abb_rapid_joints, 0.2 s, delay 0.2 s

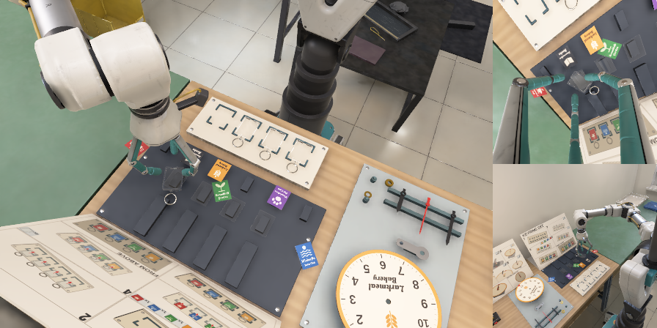R joints 97 40 -90 99 -88 93 -151, 513 -113 52, -6 -3 -100, 87 50 -7, 48, tips 0 -31 199, 26 15 200, -26 15 200. Torso joints 260. Camera 739 167 644, -45 -23 -87, -51 86 4
MoveAbsJ [97.2,39.6,-90.4,98.6,-88.0,93.2,-150.8], vmax, fine, tool0;
g_MoveTo 48.2;
Set_thumb [0.0,-30.6,199.4];
Set_index [26.3,15.0,199.8];
Set_middle [-26.4,15.3,199.8];
Set_torso [259.8];

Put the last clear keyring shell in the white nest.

MoveAbsJ [96.2,39.9,-90.9,98.5,-88.9,92.2,-151.0], vmax, fine, tool0;
g_MoveTo 48.3;
Set_index [26.6,14.8,199.7];
Set_middle [-26.5,15.3,199.8];
